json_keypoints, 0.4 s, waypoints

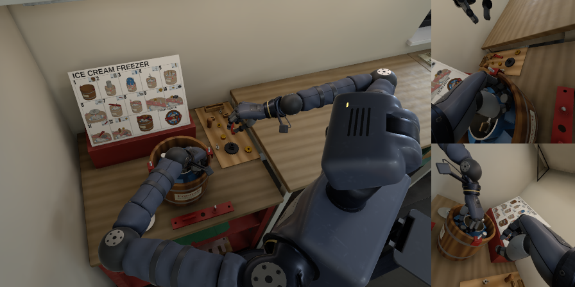R 450 -200 303, 35 24 -90, 74 52 43, 6, tips 15 32 125, 15 62 126, 6 44 74, -10 40 66, -22 39 59. L 484 -48 169, -2 -3 -100, -25 97 -2, 14, tips 15 -31 124, 24 -61 125, 6 -60 125, -10 -42 56, -22 -42 51. Base. Camera 105 395 1063, 36 -51 -78, -77 -64 6
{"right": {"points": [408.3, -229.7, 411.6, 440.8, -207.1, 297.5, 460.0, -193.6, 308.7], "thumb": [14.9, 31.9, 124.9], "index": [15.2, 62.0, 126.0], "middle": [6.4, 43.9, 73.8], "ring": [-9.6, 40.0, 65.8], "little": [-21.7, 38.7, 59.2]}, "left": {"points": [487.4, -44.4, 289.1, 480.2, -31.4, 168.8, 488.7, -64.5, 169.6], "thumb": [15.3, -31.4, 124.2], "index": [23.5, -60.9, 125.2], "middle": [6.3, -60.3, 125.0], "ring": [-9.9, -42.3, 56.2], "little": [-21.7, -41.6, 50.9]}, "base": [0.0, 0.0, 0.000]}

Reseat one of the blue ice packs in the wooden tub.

{"right": {"points": [407.8, -229.5, 411.7, 440.2, -207.0, 297.6, 459.6, -193.4, 308.9], "thumb": [14.7, 31.7, 125.0], "index": [15.0, 61.9, 126.0], "middle": [6.3, 43.9, 74.0], "ring": [-9.7, 39.9, 65.8], "little": [-21.4, 38.9, 58.9]}, "left": {"points": [487.2, -44.4, 281.3, 481.9, -38.3, 161.1, 486.9, -57.9, 161.6], "thumb": [16.4, -45.8, 119.8], "index": [22.0, -52.0, 122.3], "middle": [5.7, -53.3, 121.8], "ring": [-10.4, -41.8, 56.8], "little": [-21.3, -41.6, 50.8]}}
